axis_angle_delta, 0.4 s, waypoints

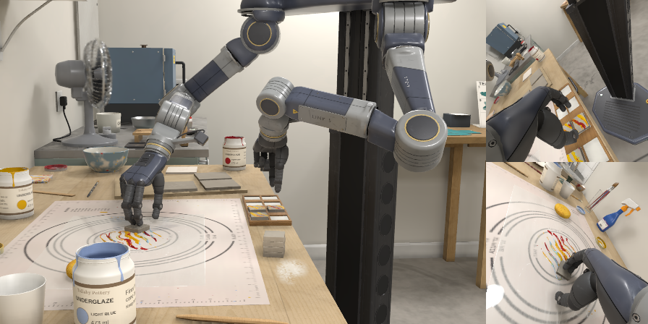R 521 -130 884, 3 1 -100, 97 26 3, 47, tips 15 16 124, 24 78 126, 7 78 126, -10 41 66, -21 39 59. L 241 -1 936, 0 0 -100, 69 73 0, 46, tips 15 -16 124, 23 -77 126, 7 -77 125, -10 -40 66, -21 -39 60. Base. Camera 1186 841 1206, -69 -70 -17, -71 70 0

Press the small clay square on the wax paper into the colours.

right position: 1.2 0.4 0.6; rotation: -0.29 0.96 0.04 1.6; gripper: 4.6; thumb: 0.0 0.0 0.0; index: 0.0 0.0 0.0; middle: 0.0 -0.1 0.1; ring: 0.0 0.0 0.0; little: 0.1 0.0 0.0
left position: 0.1 0.0 0.0; rotation: 0.77 0.64 0.00 0.1; gripper: 4.6; thumb: 0.0 0.0 0.0; index: 0.0 0.0 0.0; middle: 0.0 0.0 0.0; ring: 0.0 0.0 0.0; little: 0.0 -0.1 0.0
base: 0.0 0.0 0.0
